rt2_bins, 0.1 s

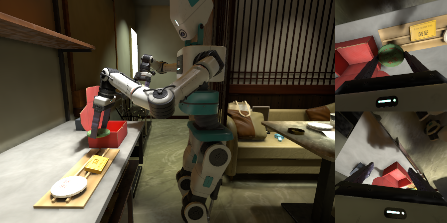R 393 -180 217, 28 20 -94, -59 81 0, 128. L 539 203 112, 26 -4 -97, 15 99 0, 97. Base. Camera 303 1023 373, -9 -97 -21, -100 9 1

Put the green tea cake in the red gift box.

0 128 128 128 128 128 128 0 126 112 129 128 128 130 73 128 128 128
